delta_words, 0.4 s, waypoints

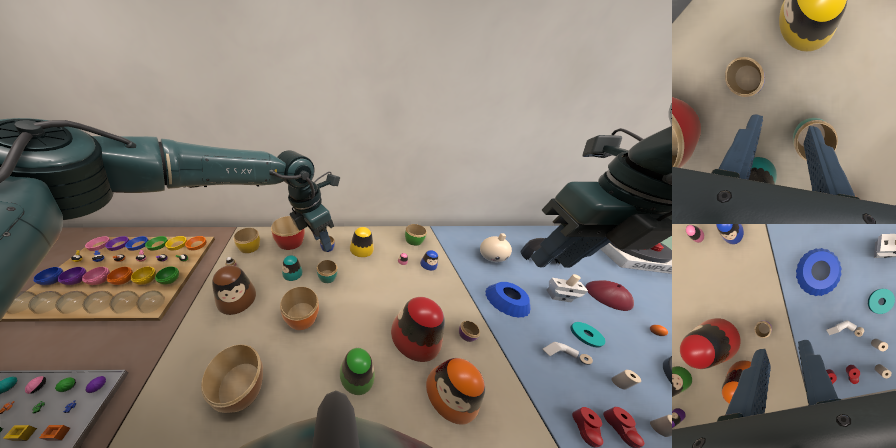R 323 233 238, 0 98 18, 100 0 -1, 28. L -35 371 440, 22 97 13, 52 -1 -85, 40. Base. Head 0 36. Camera 1256, 0 59 81, 100 0 0

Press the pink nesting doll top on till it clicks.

R right 0 L right 153 up 1 away 9 tipaway 6 ccw 10 tipright 7 B500500500
